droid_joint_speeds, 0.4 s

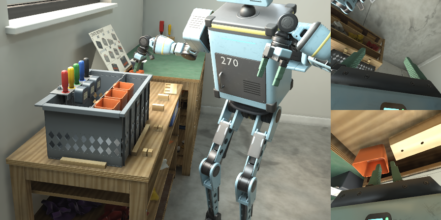R joints -32 33 85 76 56 -80 0, -69 -818 107, 8 -29 -95, 95 32 -1, 26. L joints 100 60 -48 133 -79 107 -146, 368 249 365, 16 -13 -98, 63 78 0, 110. Torso joints 445. Base. Camera 1611 726 703, -74 -57 -36, -62 78 5

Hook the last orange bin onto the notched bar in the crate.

[0.00, 0.00, -0.01, -0.01, 0.00, 0.01, -0.01, 0.76, 0.00, 0.00, 0.00, 0.00, 0.00, 0.00, 0.00, 0.00, 0.000, 0.000, 0.000, 0.000]
